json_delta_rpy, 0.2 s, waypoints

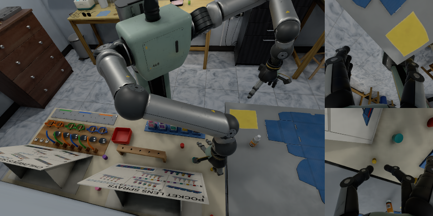R 583 -43 816, -5 1 -100, -98 21 5, 24, tips 0 -22 145, 23 102 129, 0 20 146, -23 101 131. L 419 393 890, -1 0 -100, 4 -100 0, 126, tips 0 76 145, 23 -74 147, 0 -74 147, -23 -74 147. Base. Camera 717 -275 1557, -57 21 -79, 48 87 -12

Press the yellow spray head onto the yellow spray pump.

{"right": {"position": {"x": 8.9, "y": -4.1, "z": -13.0}, "rotation": {"roll": 0.1, "pitch": -0.1, "yaw": -0.7}, "thumb": {"thumb_x": 0.0, "thumb_y": -0.1, "thumb_z": -0.1}, "index": {"index_x": 0.0, "index_y": 0.2, "index_z": -0.2}, "middle": {"middle_x": 0.0, "middle_y": -0.5, "middle_z": -0.4}, "ring": {"ring_x": 0.0, "ring_y": 1.9, "ring_z": -1.8}}, "left": {"position": {"x": -0.1, "y": -0.1, "z": 0.1}}}
